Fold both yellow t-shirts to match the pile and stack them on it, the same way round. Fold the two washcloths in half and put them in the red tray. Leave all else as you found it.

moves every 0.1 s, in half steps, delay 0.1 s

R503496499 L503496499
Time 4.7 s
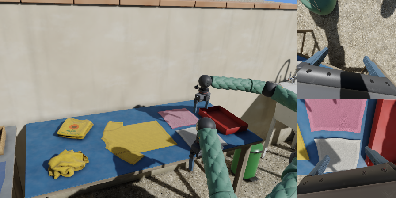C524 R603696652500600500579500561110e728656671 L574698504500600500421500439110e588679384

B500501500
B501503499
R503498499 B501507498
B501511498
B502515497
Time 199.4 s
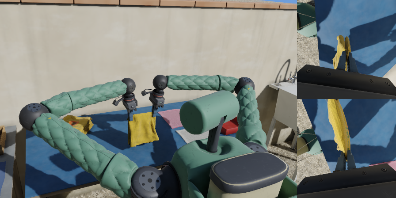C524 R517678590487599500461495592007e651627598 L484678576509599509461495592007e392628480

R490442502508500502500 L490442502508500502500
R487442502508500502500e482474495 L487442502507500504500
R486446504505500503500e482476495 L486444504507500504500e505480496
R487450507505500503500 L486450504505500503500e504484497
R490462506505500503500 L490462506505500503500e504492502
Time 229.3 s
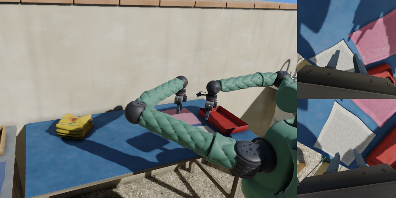C524 R608696621495600500537502593042e733631652 L565696640505600503537496593042e495643531

R515526451500536500500e488500501 L550526508499538502500
R515528451503536499500 L547526509497536501500
R514530453503536499500 L549530510497536501500
R513532455503538499500 L547534509497536501500e525518547
R512534456501538498500 L547534509499536502500
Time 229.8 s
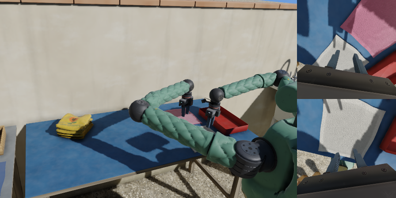C524 R611704609496600501565502576042e730629652 L577703643504600499565498576042e500646541

R512534456500536500500 L545534508499536502500
R510536456502536501500 L547536509497538501500
R511538458503536499500e468508501 L545538508497536501500
R509536462503534499500e470508502 L542536506500532500500
R508526472502524501500e479508500 L532526504500524500500
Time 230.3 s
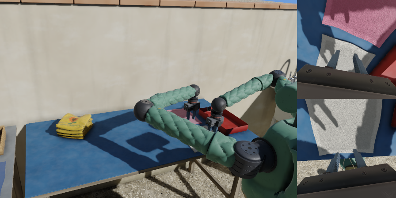C524 R614714598497600504586500550042e723629652 L588714646503600496586500550042e506650551

R505518482500516500500e487514502 L521516502500516500500
R505506491 L511506501500508500500
hold
hold
hold
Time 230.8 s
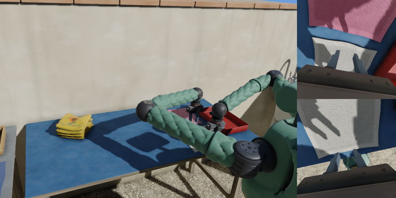C524 R614718594498600505592500538042e720630651 L592718646502600495592500538042e508653555

L503496499
hold
R503498499 L504496500
L504496500
R503498499 L504496500
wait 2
R503508499 L501506498
R501520498 L501520498
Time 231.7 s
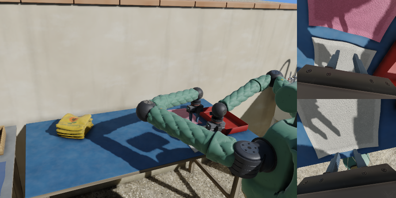C524 R614718594498600505592500538042e720630652 L593718647502600495592500539042e508653555

R501536498 L498538499
R499548497 L497548501e504526509
R499542497 L498542499
R501528498 L501526498
R504514497 L501514498
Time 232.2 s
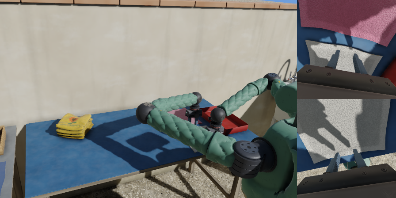C524 R614728594498600505592500538042e718636653 L592728647502600495592500539042e508657556

R504508497 L501508498
R501504498 L501506498
R500506500 L501506498
R500506500 L503506499
R503506499 L503504499
